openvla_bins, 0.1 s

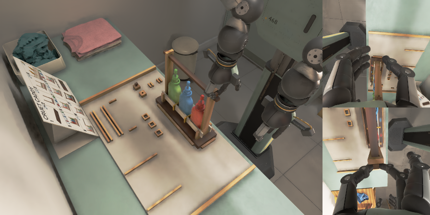R 190 -48 803, 1 57 82, 82 -48 31, 9, tips 0 -15 143, 23 78 145, 0 12 145, -23 78 145. L 325 81 733, 1 60 80, -82 46 -34, 29, tips 0 24 145, 23 -22 146, 0 -22 146, -23 -22 146. Base. Camera 949, -1 -60 -80

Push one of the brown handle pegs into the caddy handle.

128 128 129 128 128 128 0 128 122 131 128 128 128 128 137 134 128 128 128 128 128 128 128 128 128 58 128 128 128 128 128 128 128 128 128 128 128 128 128 128 128
